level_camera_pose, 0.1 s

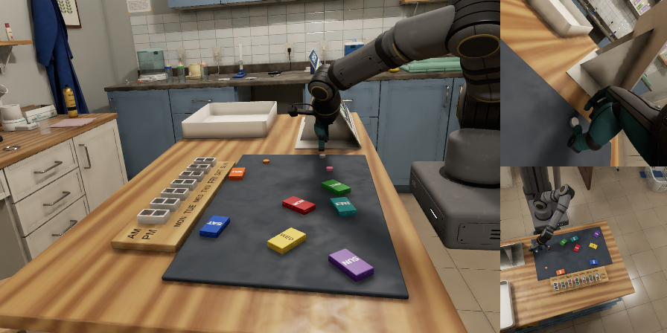R 173 300 926, 0 100 0, 23 0 97, 19, tips 14 17 91, 14 62 92, 5 37 62. Base. Camera 332, -2 34 94, 100 6 0
R543575481500600500523500597019t500500500i500500500m500500500 B500500500

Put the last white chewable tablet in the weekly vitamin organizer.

R545577481500600500524500597019
